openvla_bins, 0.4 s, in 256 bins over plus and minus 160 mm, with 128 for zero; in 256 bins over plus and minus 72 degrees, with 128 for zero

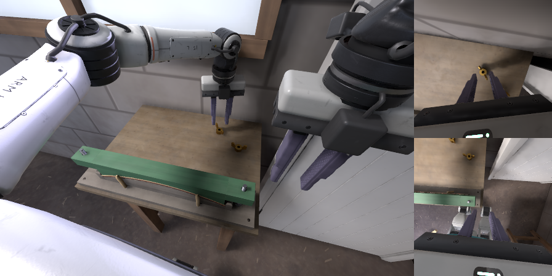R 141 65 276, 0 67 74, 95 24 -21, 37. L 48 -65 609, 0 67 74, 100 -4 4, 37. Base. Head 18 48. Camera 472, 0 -67 -74

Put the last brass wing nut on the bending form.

128 128 128 128 128 128 74 128 150 152 128 128 128 73 128 128 128 128 128
